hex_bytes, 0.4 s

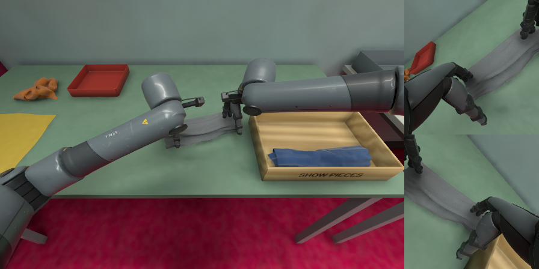R 108 465 468, 5 98 -20, -25 21 95, 95, tips 17 -10 123, 29 101 125, 6 103 125, -18 104 121. L -91 465 415, 6 98 -19, 26 -20 -95, 95, tips 17 9 123, 29 -101 125, 6 -103 125, -18 -102 121. Base. Head 0 49. Camera 535, 0 75 66, 100 0 0

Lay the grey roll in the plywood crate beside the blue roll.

7F19A87B56C77E67C300080080080080B81E7F48008008008008008008106787C39378127D80008008008008067D77F28008008007F37E87FF800800800800800
